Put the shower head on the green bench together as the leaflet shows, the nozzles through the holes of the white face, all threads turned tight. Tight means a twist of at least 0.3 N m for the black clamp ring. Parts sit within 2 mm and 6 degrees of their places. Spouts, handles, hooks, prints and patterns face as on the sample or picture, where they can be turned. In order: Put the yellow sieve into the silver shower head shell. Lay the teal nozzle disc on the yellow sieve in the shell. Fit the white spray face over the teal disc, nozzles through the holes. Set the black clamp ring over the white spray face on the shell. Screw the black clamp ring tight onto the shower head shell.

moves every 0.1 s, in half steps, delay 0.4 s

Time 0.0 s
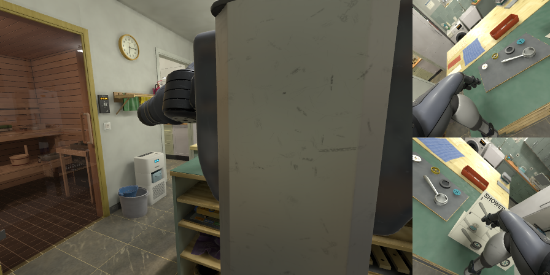C509 R627512430500600500545500589096t515488623i521606624m504606625r487607622l472604602e661495348 L517505473500600500455500411096t515512623i521394624m504394625r487393622l472396602e445506433

hold
Rm500498500
Ri498500500m500481499r500489501l500498501
Ri496500500m500456485r500458494l502476507
Ri495500500m502446462r502437467l506446496
Rm502460457r503451448l507440468
Ri498500500m502484470l505463455
Rl501490466
Rm500499494l500500486
Rm500500496r500500495l500501494
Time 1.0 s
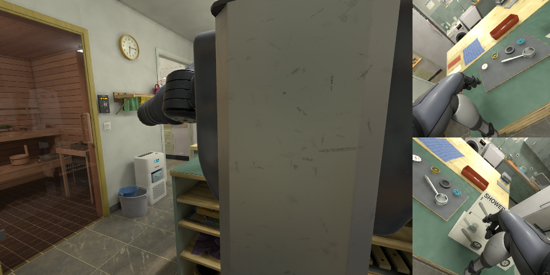C509 R627512430500600500545500589075t515488623i517605624m505552598r489549601l476561605e661495348 L517505473500600500455500411096t515512623i521394624m504394625r487393622l472396602e445506433

Rm500500497 Lt507496501i500497499m500499500
Rr500500498 Lt537474501i501491496m500491499r500496499
Rr500500499 Lt557443487i503475486m500478495r499487495l497496497
Lt549419466i505470479m500462483r497472485l494491493
Lt509414453i504473478m500465480r496470480l490484486
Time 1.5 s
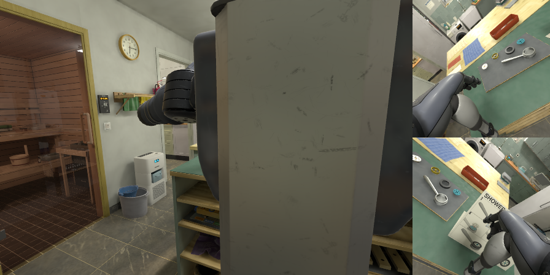C509 R627512430500600500545500589072t515488623i515606624m506544575r490540568l479539561e661495348 L517505473500600500455500411096t515512623i521394624m504394625r487393622l472396602e445506433

Lt485440464m501479484l491484485
Lt480469481i501495495m501492492r498491492l495493493
Lt488490494i501497497m500500499l498498497
Lt494502506i502506505m500528517r500512510l499502501
Lt492512514i502518514m500583513r503561521l502525513
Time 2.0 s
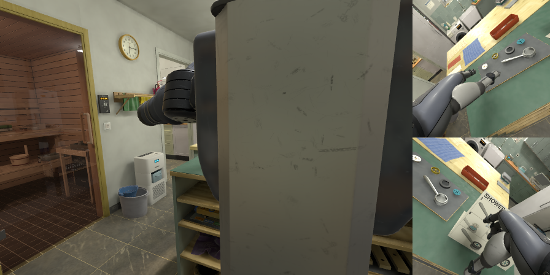C509 R627512430500600500545500589072t515488623i515606624m506544575r490540566l479539560e661495348 L517505473500600500455500411044t575416586i526363604m504351607r484362604l465385594e445506433

Lt485518517i502525517m501605472r506598492l511566504
Lt478518513m501573442r506584449l516576470
Lt482510504i501511505r503540440l511548450
Lt491506501i500506503l507513464
Lm500500493
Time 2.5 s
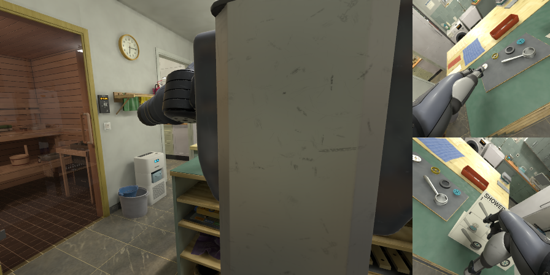C509 R627512430500600500545500589072t515488623i515606624m506544575r490540566l479539560e661495348 L517505473500600500455500411000t553406586i528373612m504412626r485399621l463399603e445506433

Lt500503502i500502501m500499495l501499495
Lt500502501 B500500503
B500500511
B500500522
L496500500 B500500534
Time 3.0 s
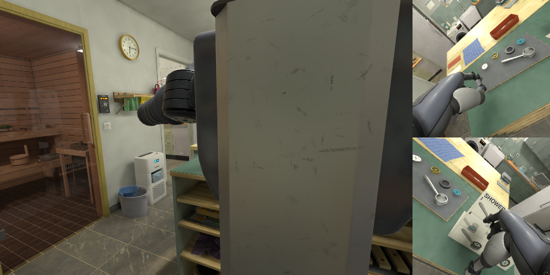C509 R627512430500600500545500589072t515488623i515606624m506544575r490540566l479539560e661495348 L517505473500600500455500411000t533420594i529390622m505461567r490462559l478464558e445506433

R495500502 B500500544
B500500553
B500500560
R498498499 L498500499 B500500566
R498498499 B500500572
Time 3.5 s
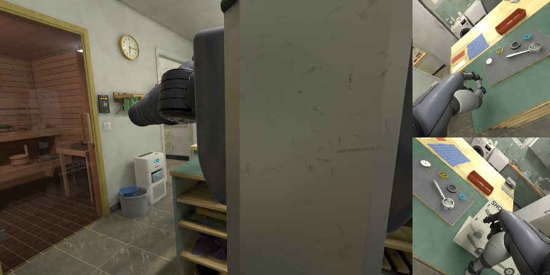C509 R619512437500600500538500592072t515488623i515606624m506544575r490540566l479539560e659495355 L505504471500600500462500408000t533422595i529390622m505460564r490462559l478463555e438506427

B500500576
B500500578
L499498497 B500500579
B500500578
L501498498 B500500576
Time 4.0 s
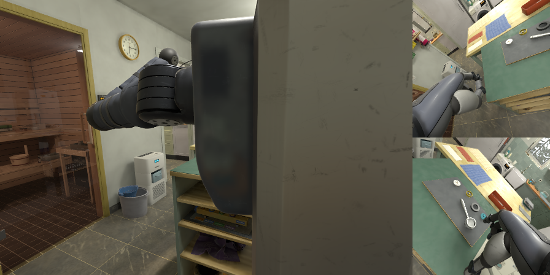C509 R587512456500600500515500599072t515488623i515606624m506544575r490540566l479539560e647495385 L469505461500600500485500401000t533422595i529390622m505460564r490462559l478463555e416506403

B500500571
B500500566
B500500559
B500500551
B500500541
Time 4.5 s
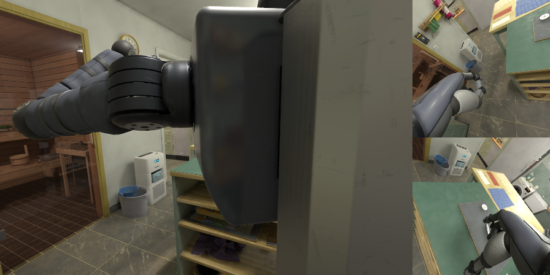C509 R545512467500600500485500599072t515488623i515606624m506544575r490540566l479539560e623495417 L430504437500600500515500401000t533422595i529390622m505460564r490462559l478463555e397506366

L504500501 B500500532
R504500501 B500500521
B500500510
R506500502 L503500503 B502500505
B506500511
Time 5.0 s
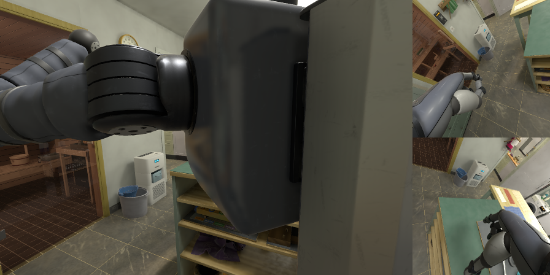C509 R516512467500600500466500594072t515488623i515606624m506544575r490540566l479539560e600495435 L409505416500600500534500406000t533422595i529390622m505460564r490462559l478463555e390506337

B511500522
R494502500 L496502500 B516501533
B521501542
B526501550
R497500501 L498500499 B530502558
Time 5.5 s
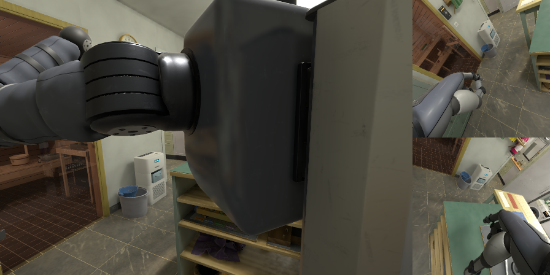C509 R509511468500600500461500592072t515488623i515606624m506544575r490540566l479539560e594495439 L405504412500600500538500408000t533422595i529390622m505460564r490462559l478463555e389506332

B533502566
R496500500 L496500499 B535502570
B538503573
B539503578
B540503578
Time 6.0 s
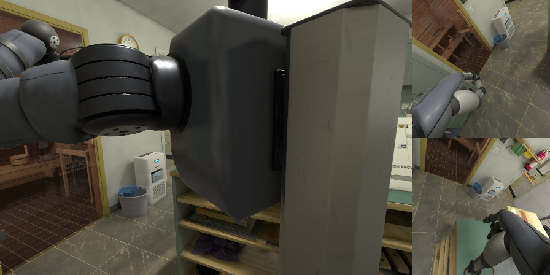C509 R475512473500600500445500583072t515488623i515606624m506544575r490540566l479539560e567495460 L384504398500600500555500417000t533422595i529390622m505460564r490462559l478463555e384506318

B540503578
B539503577
B538503575
B536503570
B533502564
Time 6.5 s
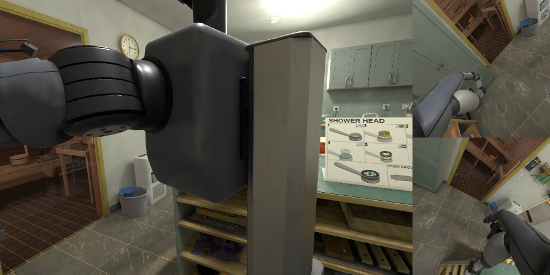C509 R423512470500600500423500564072t515488623i515606624m506544575r490540566l479539560e516495483 L356505372500600500577500436000t533422595i529390622m505460564r490462559l478463555e380506295

R503500499 B529502557
B526502551
B522501542
R504498501 L504498501 B517501531
B511501523
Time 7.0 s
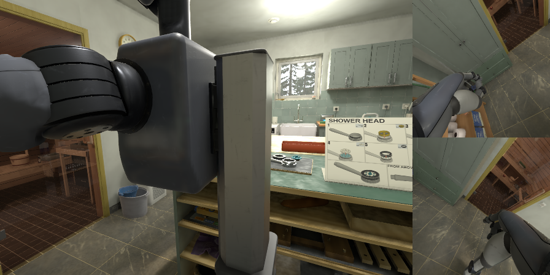C509 R377512453500600500409500541072t515488623i515606624m506544575r490540566l479539560e462495491 L339505341500600500591500459000t533422595i529390622m505460564r490462559l478463555e383506273

B506501514
R507498503 L504498501 B502501504
L504498501 B501501496
B503501489
B505501482
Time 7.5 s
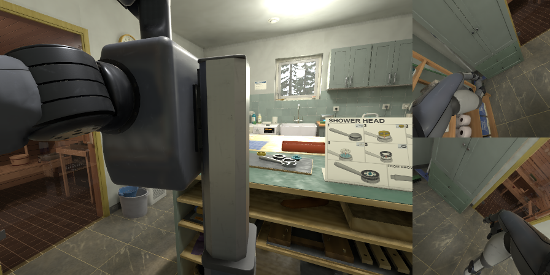C509 R357512441500600500404500529072t515488623i515606624m506544575r490540566l479539560e433495489 L334505325500600500596500471000t533422595i529390622m505460564r490462559l478463555e387506262

R496502500 B507501474
R497502501 L497500503 B509501467
R501500503 L500498504 B511500461
B512500455
B513500449
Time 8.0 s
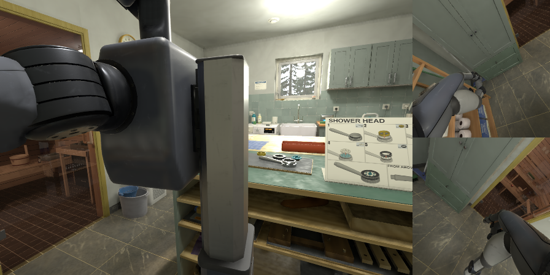C509 R359512446500600500405500532072t515488623i515606624m506544575r490540566l479539560e434495491 L332505331500600500595500468000t533422595i529390622m505460564r490462559l478463555e383506265

R501500503 L499500502 B515500443
B517500437
B518499432
L500500504 B519499427
R503500503 B520499423
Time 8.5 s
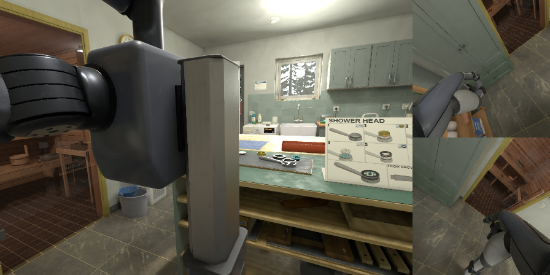C509 R367512467500600500412500547072t515488623i515606624m506544575r490540566l479539560e448495498 L322504357500600500588500453000t533422595i529390622m505460564r490462559l478463555e364506282

B521499419
B522498415
L502500501 B522498413
B523498412
B524498412
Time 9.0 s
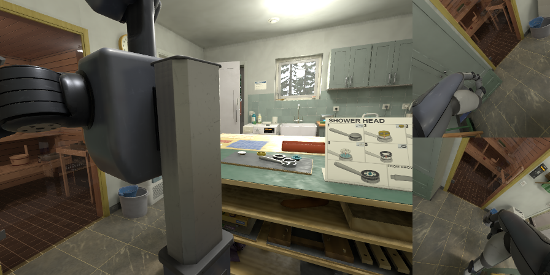C509 R387512496500600500426500567072t515488623i515606624m506544575r490540566l479539560e472495507 L316504402500600500574500433000t533422595i529390622m505460564r490462559l478463555e339506317

B524498410
B524498409
B524497410
B524497411
B523497414
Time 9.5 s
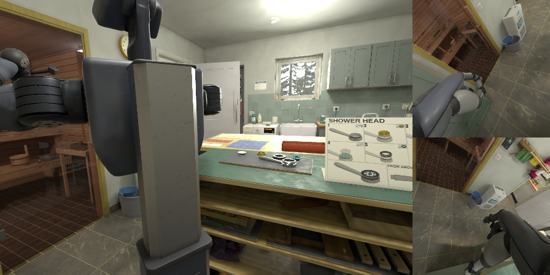C509 R421512524500600500450500587072t515488623i515606624m506544575r490540566l479539560e505495508 L325505456500600500550500413000t533422595i529390622m505460564r490462559l478463555e320506368

B522497417
B522497420
B522498424
B520498428
B519498431
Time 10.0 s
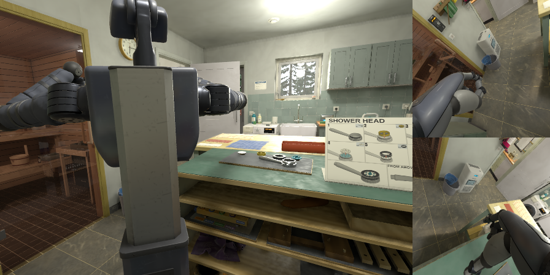C509 R465512540500600500481500598072t515488623i515606624m506544575r490540566l479539560e539495498 L352505507500600500519500402000t533422595i529390622m505460564r490462559l478463555e319506426

B518498435
B517498441
L499500497 B515498446
B514498452
R496498499 B513498457
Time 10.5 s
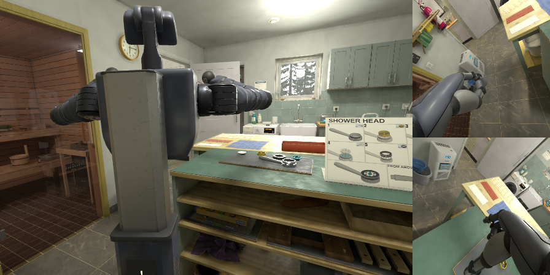C509 R505512543500600500509500600072t515488623i515606624m506544575r490540566l479539560e565495480 L387505542500600500491500400000t533422595i529390622m505460564r490462559l478463555e333506474

L496498499 B511499462
B509499468
R498500499 B507499474
B505499479
B503499486
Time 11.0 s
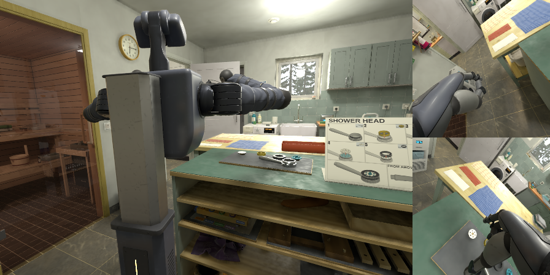C509 R532512538500600500528500596072t515488623i515606624m506544575r490540566l479539560e579495465 L416505560500600500472500404000t533422595i529390622m505460564r490462559l478463555e351506506

R496498500 L496500499 B502499492
hold
R498500499
hold
hold
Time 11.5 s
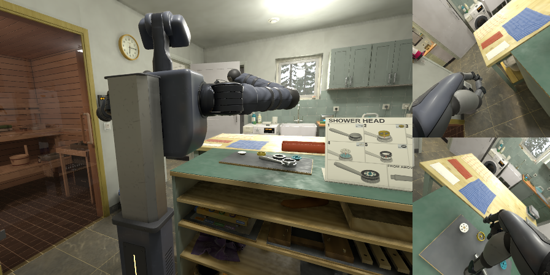C509 R542512535500600500536500593072t515488623i515606624m506544575r490540566l479539560e584495457 L428505566500600500464500407000t533422595i529390622m505460564r490462559l478463555e361506518

hold
R511514504500502500500t500508502i500492502 B500500500
R523530513500504500500t500512501i500489501
R541550522500506500500t500512501i500488501
R556566528500506500500t500511500i500489500
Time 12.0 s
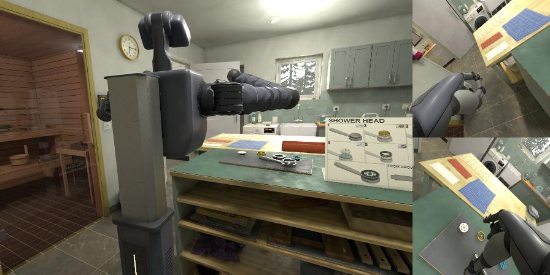C509 R542512534500600500536500593072t515488623i515606624m506544575r490540566l479539560e584495457 L428505566500600500464500407000t533422595i529390622m505460564r490462559l478463555e361506518

R563576531500508500500t500511500i500488500
R564580533500510500500t500511500i500488500
R566582534502510501500t500511500i500488500
R566582534502510501500t500510500i500488500
R564582533501508498500t500509500i500488500
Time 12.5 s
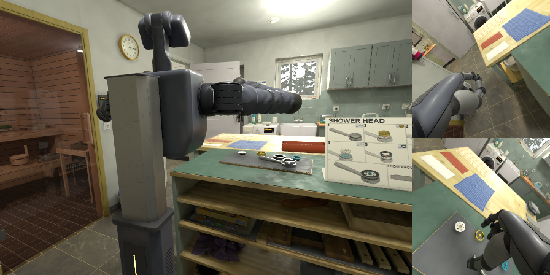C509 R552524540500600500540500592047t515504625i515589626m506544575r490540566l479539560e586500454 L428505566500600500464500407000t533422595i529390622m505460564r490462559l478463555e361506518

R564580533501508498500t500509500i500488500
R566580534502510501500t500510500i500495500
R565580536502510501500t500511500i500494500
R562578535501508498500t500509498i501488497m500500499r500501499l500500499
R557572531501506498500t500502500i500497500m500500499r500501500
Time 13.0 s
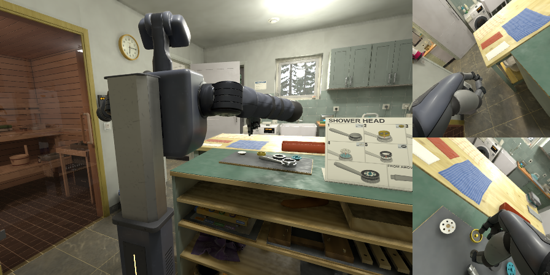C509 R570547549500600499548501588022t515519625i516569626m506544575r490540566l479539560e586508452 L428505566500600500464500407000t533422595i529390622m505460564r490462559l478463555e361506518

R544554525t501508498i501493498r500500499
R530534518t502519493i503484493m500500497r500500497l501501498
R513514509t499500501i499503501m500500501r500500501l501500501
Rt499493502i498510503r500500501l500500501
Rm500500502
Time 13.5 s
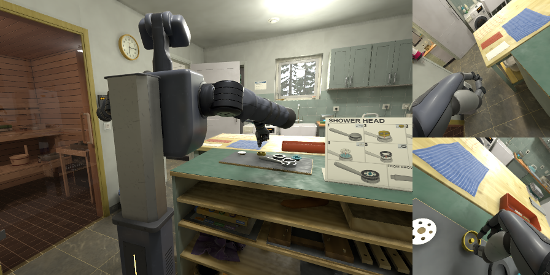C509 R587568558500600499554501584005t515531624i516559625m506544574r490540566l478539559e582516456 L428505566500600500464500407000t533422595i529390622m505460564r490462559l478463555e361506518

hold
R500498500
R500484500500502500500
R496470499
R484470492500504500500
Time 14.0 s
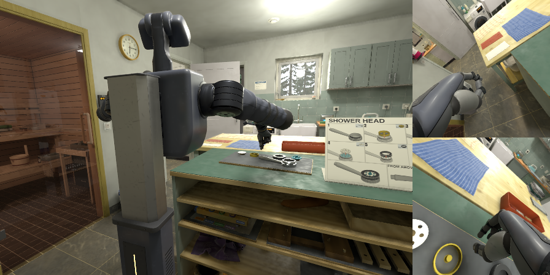C509 R589571560500600500554500584005t515533624i516561625m506544575r490540566l479539559e580517459 L428505566500600500464500407000t533422595i529390622m505460564r490462559l478463555e361506518

R467482485500506500500
R452498479500508500500
R447510477500508500500
R454522480500506500500
R466526487
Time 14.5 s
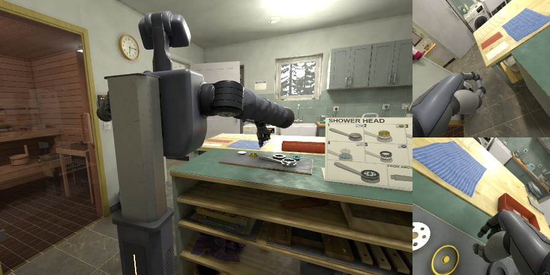C509 R587566559500600500556500583005t515532624i515561625m506544575r490540566l478539559e581515458 L428505566500600500464500407000t533422595i529390622m505460564r490462559l478463555e361506518

R483518494
hold
R500500500
hold
R500502500
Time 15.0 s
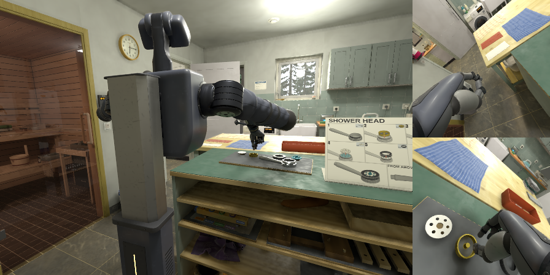C509 R576570554500600500560500580005t515532624i515561625m506544575r490540566l478539559e581518455 L428505566500600500464500407000t533422595i529390622m505460564r490462559l478463555e361506518

R498510499
R496520499
R495532496
R495540496
R496536499
R498526499
R501514498
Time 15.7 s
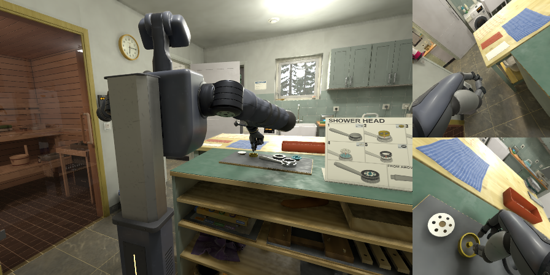C509 R575572554500600500560500580005t515532624i515561625m506544575r490540566l478539559e581519455 L428505566500600500464500407000t533422595i529390622m505460564r490462559l478463555e361506518

R501506498
hold
Rt500499501
Rt500503501i500498501
Rt500504500i501497500
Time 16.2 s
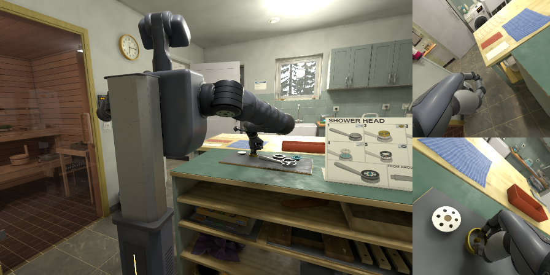C509 R574579554500600501560499580004t515533624i516561625m506544575r490540566l478539559e580522455 L428505566500600500464500407000t533422595i529390622m505460564r490462559l478463555e361506518

Rt500505500i501495500
Rt500502500i501494500
Rt500502499i500498499
Rt500507498i500495498m500500498r500500499l501500499
R501506498t501509497i501494497m500500497r500500497l501500497
R501492498i501493498m500500497
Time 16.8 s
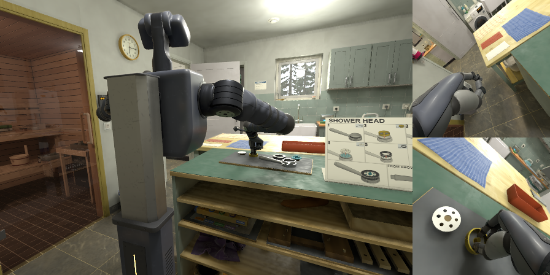C509 R574579554500600501560499580001t515535625i516558626m506544574r490540566l478539559e580522455 L428505566500600500464500407000t533422595i529390622m505460564r490462559l478463555e361506518

R503474499m500500497r500500497l500500497
R503446499t501506498i501494498m500500497r500500497
R503430493t500504499i501495499m500500497l500501498e512480492
R509436482m500500497r500501498e517480483
R519456469t500505499e522482470
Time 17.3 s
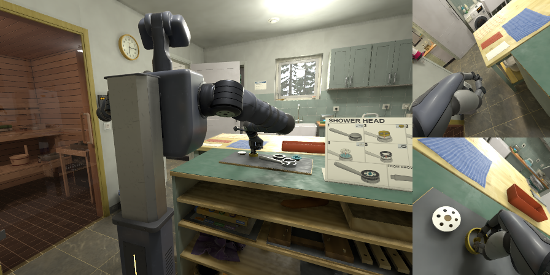C509 R574578553500600500560500580000t515536624i516558626m506544572r490540563l479539557e580522455 L428505566500600500464500407000t533422595i529390622m505460564r490462559l478463555e361506518

R533474448
R544486429
R552496415
R557498408
R558498406
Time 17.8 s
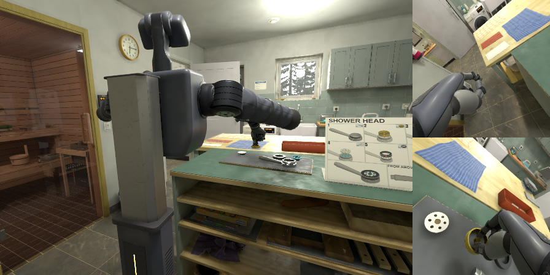C509 R578563549500600501560499580001t515535625i516558626m506544567r491541560l479540554e584517451 L428505566500600500464500407000t533422595i529390622m505460564r490462559l478463555e361506518

R557496408
R555498408
R555498408
R552498415
R547498424
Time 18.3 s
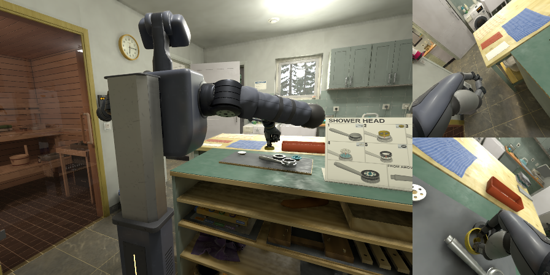C509 R593562525500600501560499580001t515535625i516558626m506544567r491541560l479540554e594513428 L428505566500600500464500407000t533422595i529390622m505460564r490462559l478463555e361506518

R535498443
R523500464
R513500484
hold
hold
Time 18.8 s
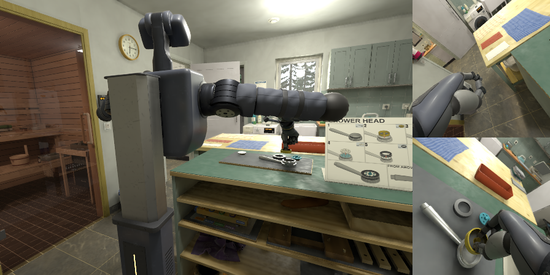C509 R607562502500600500560500580001t515535625i516558626m506544567r491541560l479540554e596505403 L428505566500600500464500407000t533422595i529390622m505460564r490462559l478463555e361506518

hold
R497514501
R496530500
R496542499
R498548499
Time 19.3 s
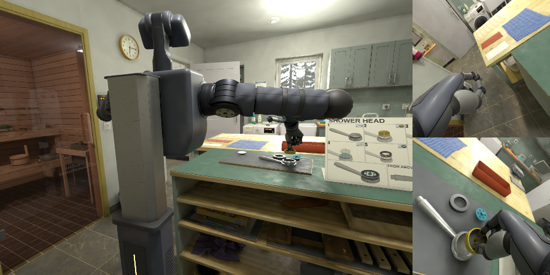C509 R609562499500600500560500580001t515535625i516558626m506544567r491541560l479540554e596503399 L428505566500600500464500407000t533422595i529390622m505460564r490462559l478463555e361506518

R500544500
R500534500
R498528499t502505499m500500501r499500501
R498524499
R500514500
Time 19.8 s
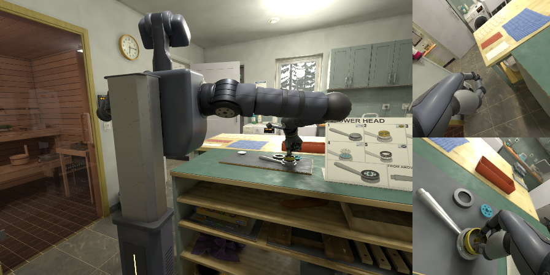C509 R608571499500600500560500580001t515535625i516558626m506544567r491541560l479540554e596505400 L428505566500600500464500407000t533422595i529390622m505460564r490462559l478463555e361506518

hold
hold
Rt500498500i500502500
Rt500499499
Rt501499499
